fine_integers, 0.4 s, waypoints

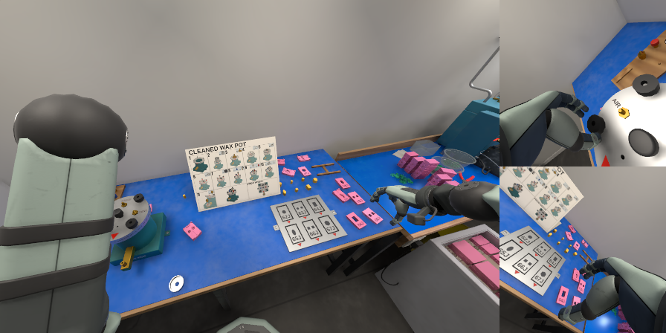R 443 -364 1077, 0 -1 -100, 98 17 0, 65, tips 13 1 105, 20 78 106, 6 78 106, -8 34 56. L 346 509 1025, -1 1 -100, 49 -87 -1, 39, tips 12 -13 104, 20 -65 105, 5 -65 105, -8 -34 55. Base. Camera 137 6 1501, 74 6 -67, 8 -100 0
44293,-36379,107708,20132,23984,-135,6452,1263,75,10454,2005,7790,10572,552,7784,10553,-809,3390,5563,34587,50920,102488,-30282,-7918,100,3911,1239,-1346,10438,1983,-6538,10533,540,-6496,10517,-849,-3411,5536,0,0,0

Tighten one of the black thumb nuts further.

44267,-36394,107713,20133,23984,-133,6483,1275,64,10448,2001,7806,10570,548,7800,10555,-791,3373,5497,34687,51075,102346,-30295,-7872,105,3893,1192,-1339,10447,2034,-6568,10540,499,-6565,10519,-848,-3392,5459,6,1,-7
